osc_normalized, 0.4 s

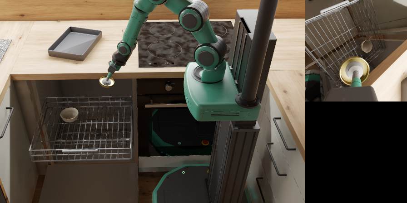R 502 -231 324, 42 -22 -88, 81 -35 47, 0. Camera 341 1232 1373, -4 -78 -62, -100 4 1

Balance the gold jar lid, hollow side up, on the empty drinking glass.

[-0.127, -0.406, 0.412, -0.098, -0.150, -0.196, 1.00]
